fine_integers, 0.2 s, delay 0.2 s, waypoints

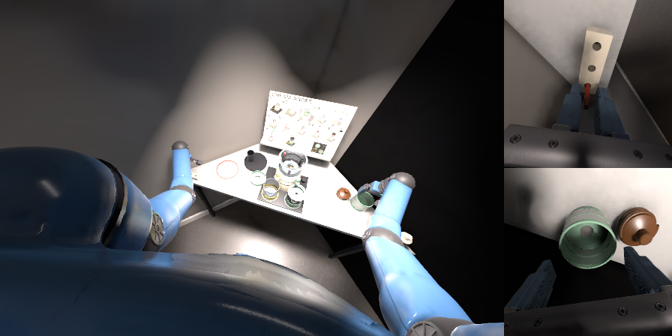R 632 -440 919, 20 -4 -98, 18 98 0, 94. L 494 573 869, 1 23 -97, -100 3 0, 22. Base. Camera 97 22 1715, 53 18 -83, 32 -95 0
63209,-43995,91857,2624,29264,-286,9400,49445,57343,86918,-20641,21314,2321,2169,0,0,0

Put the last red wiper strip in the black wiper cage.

63173,-43980,91844,2624,29263,-289,9400,49451,57354,86916,-20674,21367,2388,0,-23,51,-2
